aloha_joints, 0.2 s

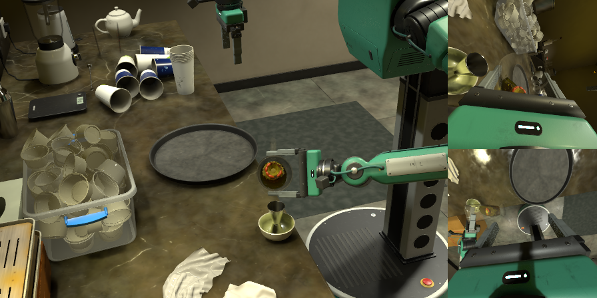R joints 112 3 -95 77 -67 91 -107, 570 99 388, 0 0 -100, 0 -100 0, 110. L joints -18 68 -8 116 20 6 -81, 548 364 155, 84 -51 -15, -14 -49 86, 90. Torso joints 722. Camera 890 1431 922, -17 -83 -52, -97 24 -7
[-0.306, 1.190, -0.141, 2.025, 0.350, 0.096, -1.419, 0.82, 1.961, 0.056, -1.663, 1.348, -1.178, 1.592, -1.863, 1.00, 0.722]

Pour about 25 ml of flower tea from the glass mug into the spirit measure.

[-0.308, 1.189, -0.138, 2.025, 0.356, 0.104, -1.412, 0.73, 1.961, 0.056, -1.663, 1.350, -1.178, 1.592, -1.862, 1.00, 0.723]
